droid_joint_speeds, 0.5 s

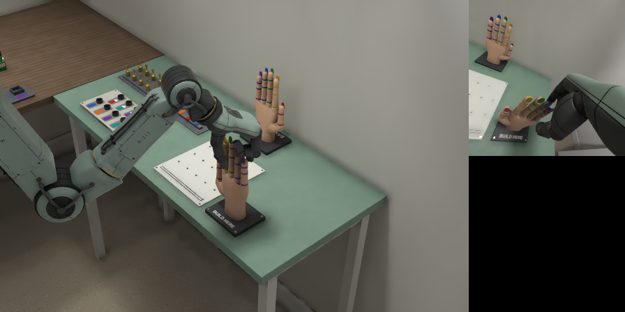R joints 6 16 117 2 -95 -1, 628 -31 197, 2 0 -100, 100 -6 2, 26, tips 19 25 149, 20 87 150, 8 52 89, -13 49 80. Torso joints 650. Base. Camera 159 -1067 1066, 32 73 -60, 91 -41 0

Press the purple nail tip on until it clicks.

[-0.03, -0.04, -0.04, -0.06, 0.05, 0.07, 0.77, 0.000, 0.000, 0.000, 0.000, 0.000, 0.000, 0.000, 0.000, 0.000, 0.000, 0.000, 0.000, 0.000, 0.000, 0.000, 0.000]
